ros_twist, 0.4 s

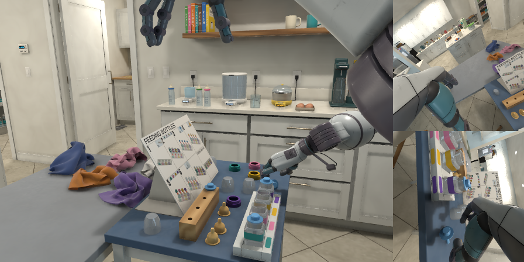R 568 -359 64, 35 -57 -75, 85 52 0, 27, tips 24 25 133, 25 91 135, 9 54 92. L 716 213 568, 0 0 -100, -100 0 0, 119, tips 22 14 152, 30 -130 154, 6 -130 154. Base. Camera 529 785 535, 29 -93 -25, -96 -29 -2

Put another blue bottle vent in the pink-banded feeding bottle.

right_twist: {linear: {x: 0.001, y: -0.002, z: -0.005}, angular: {x: 0.00, y: 0.00, z: 0.00}}
right_gripper: {position: 0.028}
right_thumb: {thumb_x: 0.000, thumb_y: 0.000, thumb_z: 0.000}
right_index: {index_x: 0.000, index_y: 0.000, index_z: 0.000}
right_middle: {middle_x: 0.000, middle_y: 0.000, middle_z: 0.000}
left_twist: {linear: {x: 0.000, y: 0.000, z: 0.000}, angular: {x: 0.00, y: 0.00, z: 0.00}}
left_gripper: {position: 0.119}
left_thumb: {thumb_x: 0.000, thumb_y: 0.000, thumb_z: 0.000}
left_index: {index_x: 0.000, index_y: 0.000, index_z: 0.000}
left_middle: {middle_x: 0.000, middle_y: 0.000, middle_z: 0.000}
cmd_vel: {linear: {x: 0.000, y: 0.000}, angular: {z: 0.000}}
